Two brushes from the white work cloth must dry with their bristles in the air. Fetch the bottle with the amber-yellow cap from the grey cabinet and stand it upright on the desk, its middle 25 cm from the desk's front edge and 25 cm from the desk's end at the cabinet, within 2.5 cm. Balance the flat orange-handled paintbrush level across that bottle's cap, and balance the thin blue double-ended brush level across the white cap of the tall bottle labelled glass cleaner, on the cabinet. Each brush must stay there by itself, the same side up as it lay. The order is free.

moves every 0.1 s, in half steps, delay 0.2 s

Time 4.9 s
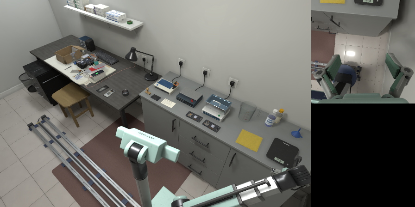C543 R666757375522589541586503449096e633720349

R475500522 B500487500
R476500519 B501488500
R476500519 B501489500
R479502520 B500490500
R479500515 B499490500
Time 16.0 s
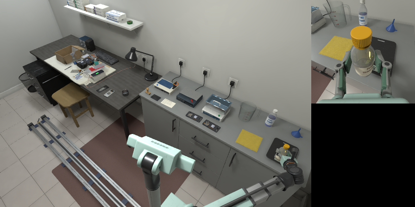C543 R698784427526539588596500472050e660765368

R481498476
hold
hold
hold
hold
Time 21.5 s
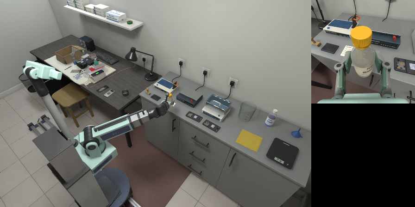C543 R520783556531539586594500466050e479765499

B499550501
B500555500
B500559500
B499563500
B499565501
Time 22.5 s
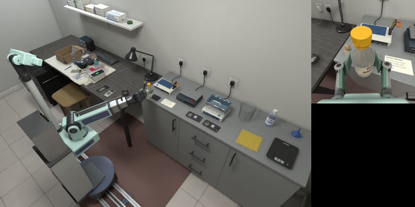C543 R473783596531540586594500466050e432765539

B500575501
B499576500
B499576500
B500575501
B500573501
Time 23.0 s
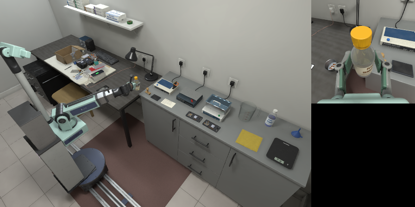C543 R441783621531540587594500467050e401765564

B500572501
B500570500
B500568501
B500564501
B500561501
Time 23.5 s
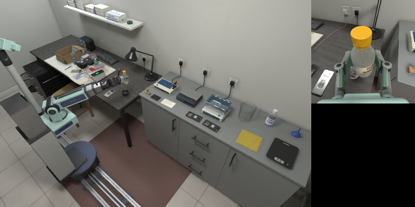C543 R414783644530540587594500467050e370765589

B500558500
B500554500
B500549500
B500545501
B500540501
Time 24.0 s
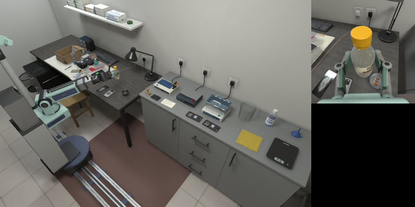C543 R386783667530540587594500467050e345765610

B500535500
B500530500
B500524500
B500519500
B500513500
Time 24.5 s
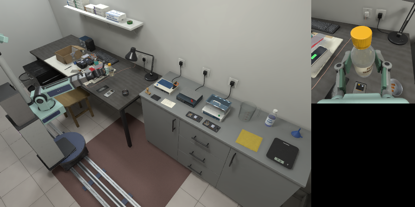C543 R370783680530540587594500467050e329765623

B500507500
hold
hold
hold
hold
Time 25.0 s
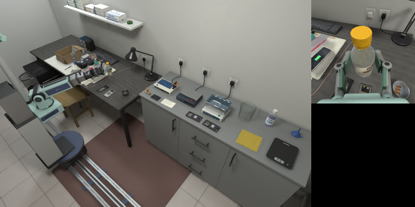C543 R365783684530540587594500467050e325765627

R512524501
R526552503
R543584506
R553604508500502500500
R559618507
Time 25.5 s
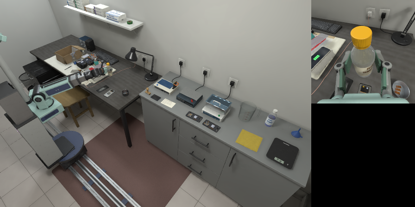C543 R366786684530540587594500467050e326767627

R559626507500502500500
R556630506
R550632507
R538626506
R526618503
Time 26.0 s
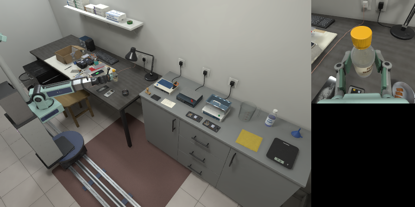C543 R377808686531539587594500467050e336786628

R516598501
R506576499
R502548499
hold
hold
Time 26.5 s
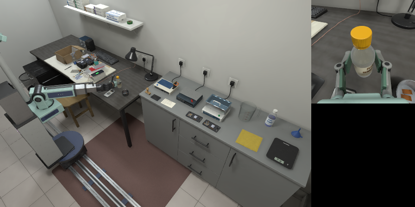C543 R383829687531539587594500466050e342804630

hold
R500500500
hold
R500500500
R500504500
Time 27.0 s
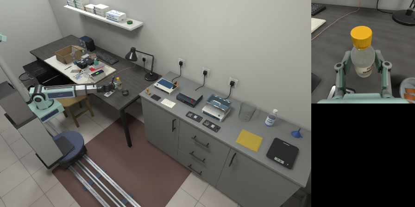C543 R383833686531539587594500466050e342807630

R500508500
R500512500
R500514500
R500514500
R500500500
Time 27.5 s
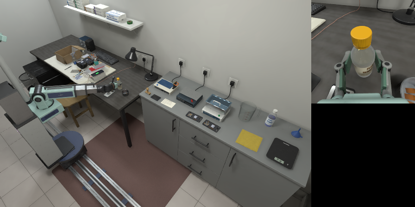C543 R383834686531539587594500466050e342808630

hold
hold
hold
hold
hold
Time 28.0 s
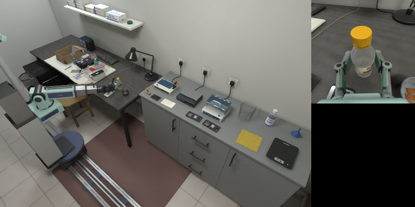C543 R383834686531539587594500466050e342808629

R500500500500500500515
hold
hold
hold
hold
hold
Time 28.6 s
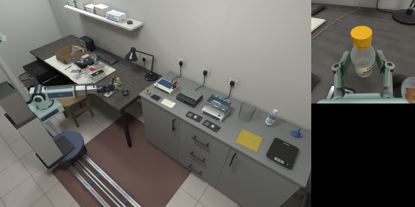C543 R383834686531539587594500466065e342808629

hold
hold
R496474487
R491444473
R484410459
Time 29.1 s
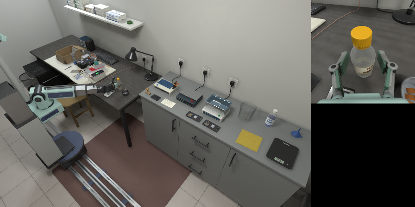C543 R383834686531539587594500466065e342808630

R479388452498500496500
R464378462493496486500
R446376480484490472500
R425396515474480451500
R408420548464472431500
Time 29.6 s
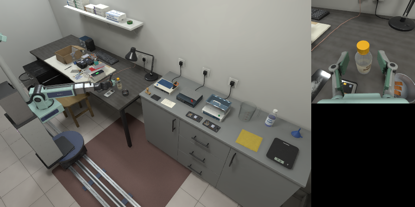C543 R380818680532539586594498467065e338794624

R399446576455462413500
R397462590447456401500
R406476591441450393500
R415486586436444389500
R429492577433440386500
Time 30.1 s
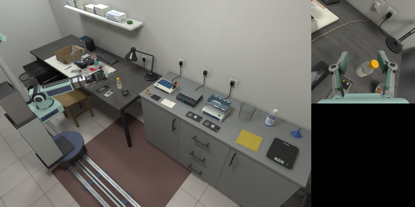C543 R363803688535545582586450491065e320779632

R435496572431436387500
R440498568428434390500
R440498563427432393500
R439498561424430395500
R438500559423426397500
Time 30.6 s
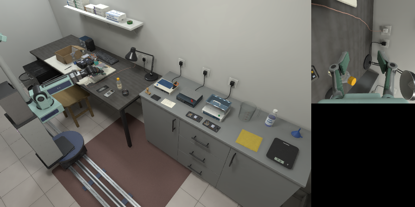C543 R350801702540552576531415542065e305774647

R435500559422424400500
R432500558421422403500
R430500557420420405500
R429500555419418408500
R429500555418416411500
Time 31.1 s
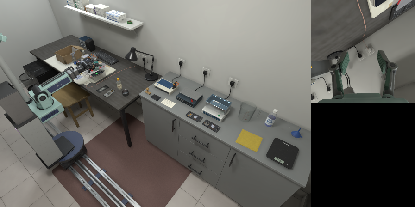C543 R336801715545560567443462573065e293771660

R426500554417414414500
R425498557417412416500
R424498558414410420500
R424498559414408424500
R423500560413406427500
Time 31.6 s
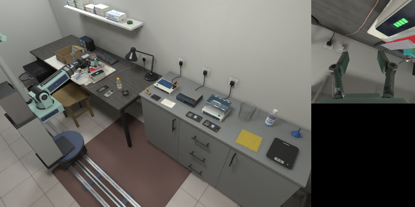C543 R322801726548566558412539528065e280768673

R422500563413404431500
R421500566412402434500
R420500568412400439500
R419500571411396441500
R417500572413394445500
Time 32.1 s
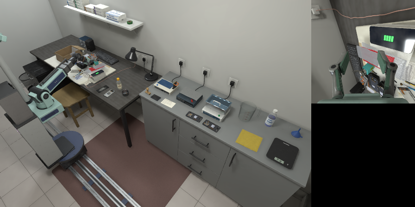C543 R307801738549573547451568446065e268764689

R416502575413394449500
R411514577421400456500
R406530582429412464500
R406554582447434475500
R407574579466458485500
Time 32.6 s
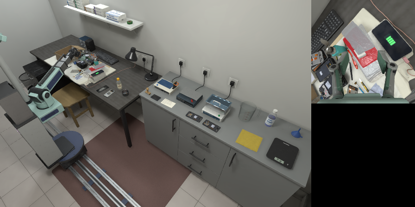C543 R291801752549580536526526407065e256761708

R413588572483478493500
R421590566
R433580555
R448564543
R465542528
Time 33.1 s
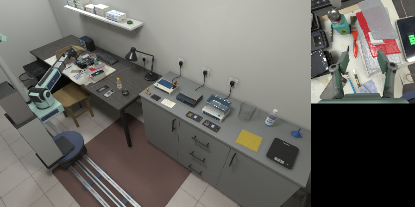C543 R273815767548582531554500416065e242771725

hold
hold
hold
hold
hold
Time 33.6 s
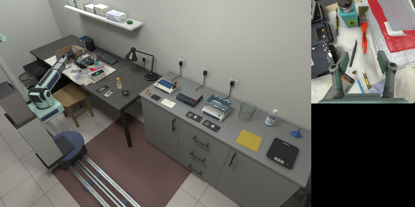C543 R266823773548582531555500416065e236778731

R500516500500500500460
R498532501
R497552504
R497562504
R500572504
R502578504500502500500
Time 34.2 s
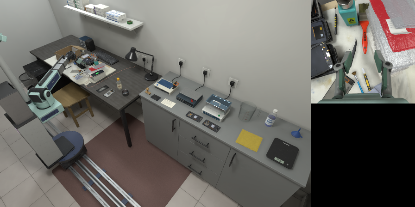C543 R266827773548582531555500416040e236781731

R506578504
R513574505
R527554509
R538534515
R541516516
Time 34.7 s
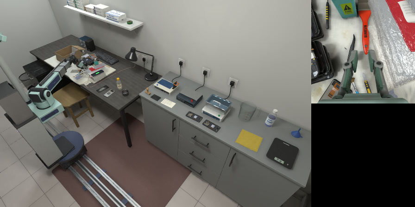C543 R267841774548582531554500416025e236794732

R537506515
R525502510
hold
hold
hold
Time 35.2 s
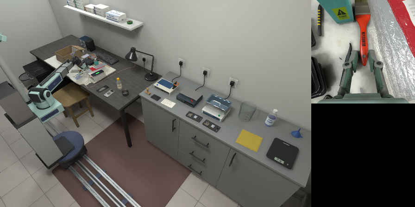C543 R274846777548582531554500416025e242797735

hold
hold
hold
hold
R500500500500500500475
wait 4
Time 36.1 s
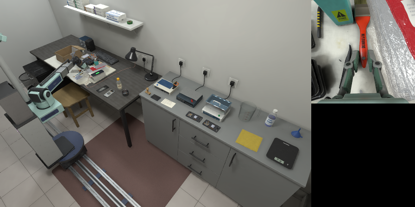C543 R274846777548582531554500416017e243797735

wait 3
R483496488
R464494477
R448486467
R441478462
R442460464
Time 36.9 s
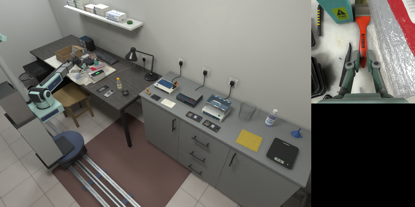C543 R272845776548582531554500416016e241797734

R445442465
R454424469
R459410476
R468396485
R480386490
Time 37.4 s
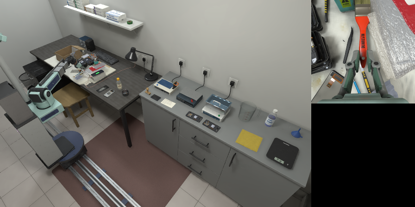C543 R261837769548582531554500416016e232790726

R500378487500502500500
R524378477500504500500
R560404459502508499500
R592438442502512499500
R616470428502516499500
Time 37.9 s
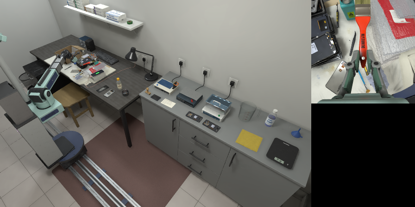C543 R259815766548582530553500415016e229771724

R624486421500516500500
R628494420499516498500
R628498420499516498500
R629498419499518498500
R629498419500518500500
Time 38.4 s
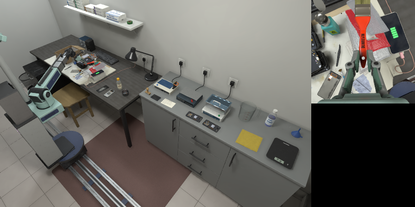C543 R279807753550582526546500411016e246765714

R629498419500518500500
R629498419502516499500
R629498417501516497500
R627498418499514498500
R626498416499514498500
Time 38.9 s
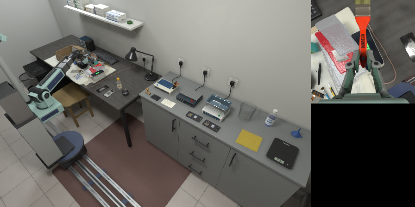C543 R304807737553582520535501406016e265765702

R624498412499512498500
R622498409
R620498408
R617500407500504500500
R614500406
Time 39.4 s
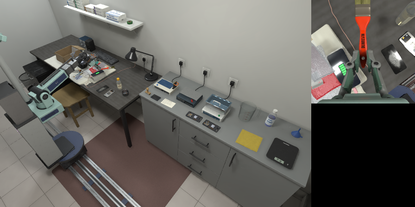C543 R329807720555582516527500404016e285765691

R607500410
R597500417
R582500431499500498500
R565500446
R541500465
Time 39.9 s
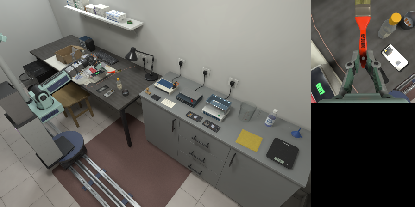C543 R351807703555582515526501403016e303765676

R522500480
hold
hold
hold
hold
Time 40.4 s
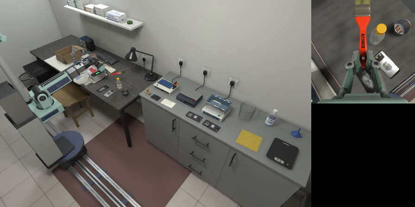C543 R359807695555582515526500403016e310765671

R501504484
R501508466
R502512445
R502516437
R504520440
R504526449
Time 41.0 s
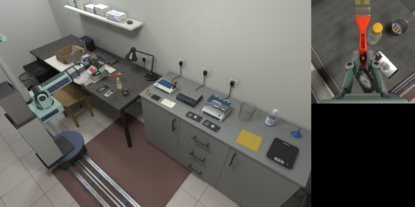C543 R360808691555582515526500403016e310766667

R501528466
R501528479
hold
hold
R500504500
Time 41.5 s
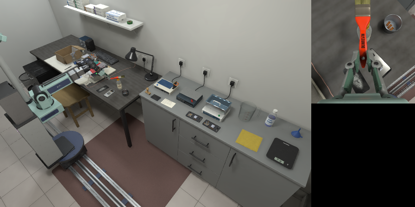C543 R360813682555582515526500403016e309770659

hold
R500502500
hold
R500500500500500500514
hold
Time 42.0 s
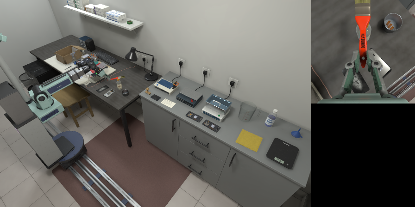C543 R360814682556582515526500403016e309771658

hold
hold
hold
hold
hold
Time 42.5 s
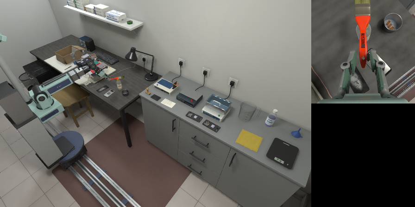C543 R360814682556582515526500403030e309771658

hold
R484486495
R463472493
R435460499500496500500
R411458510500492500500
R396472538500484500500
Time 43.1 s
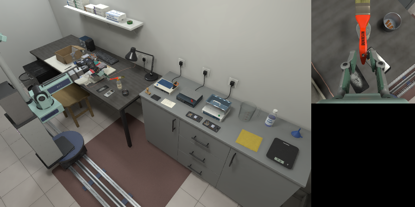C543 R357811681556582515526500403030e307770658

R388490562500478500500
R386506585500472500500
R387512598500470500500
R387514602501470502500
R388514604501470502500
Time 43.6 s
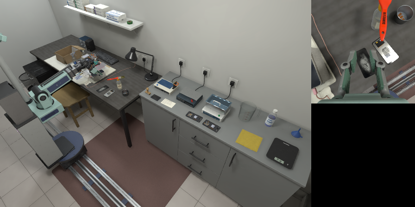C543 R337808691554582521537500407030e291766660

R387514602501470502500
R384514599500472500500
R381514594500472500500
R377514589501472502500
R374514584501472502500
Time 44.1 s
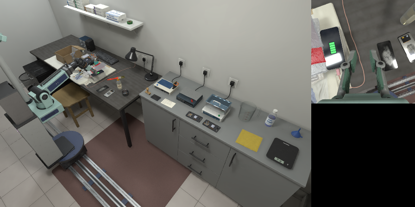C543 R315811711548582531555500416030e276768671

R371514581501472502500
R368514576501472502500
R365514571501472502500
R363516565500472500500
R360516560500474500500
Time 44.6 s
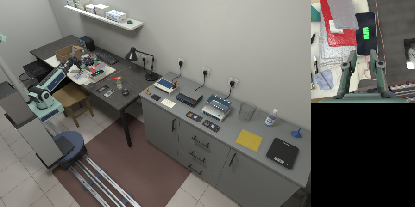C543 R290813727542582540569500428030e259770681

R357520554500476500500
R357522548501478502500
R356528542501482502500
R358534538501488502500
R365538537
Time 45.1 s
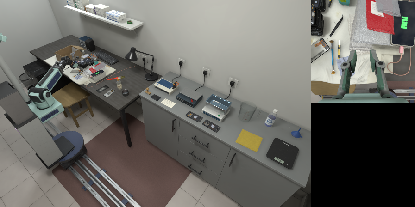C543 R265816737536582545579499439030e240773687

R376540538
R397536539
R420530537
R449518527
R472510516
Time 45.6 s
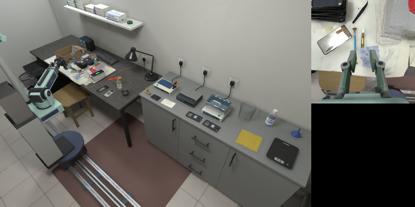C543 R238824746533582547582500443030e221779693

hold
hold
R500500500500498500500
hold
hold
hold
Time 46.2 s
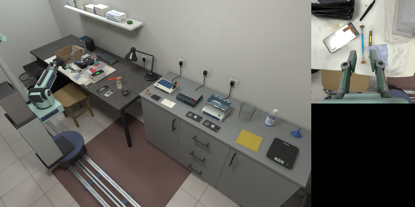C543 R233826748533582547582500443030e216781697

R504518509500500500483
R508538516
R512562525
R513574527
R512578525
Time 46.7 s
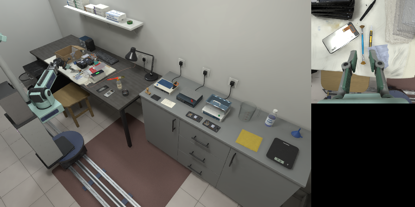C543 R234828749532582548583500444021e216782697

R511574519498500501500
R508562512
R505548506
R502530504
R501516502
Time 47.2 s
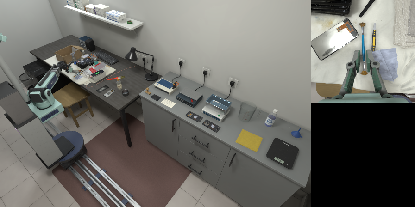C543 R236842754532582547583500444013e218794702

hold
hold
hold
hold
R500500500500500500487
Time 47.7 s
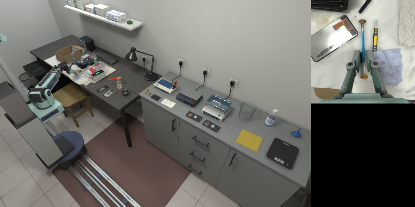C543 R237846754532582547583500444013e219797703

hold
hold
hold
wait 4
R500478500
R500452500
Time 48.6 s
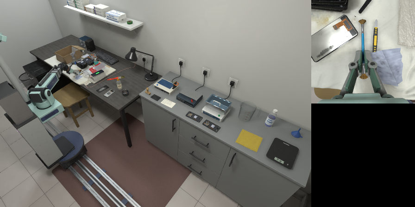C543 R237846754532582547583500444005e219797703

R502420499
R508396498
R525382492500502500500
R545378487500504500500
R568386480500508500500
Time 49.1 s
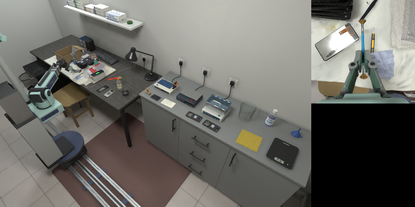C543 R237834754532582547583500444005e219789702

R589398472502510499500
R605412469502512499500
R614420464502512499500
R618426464500512500500
R619428462499512498500
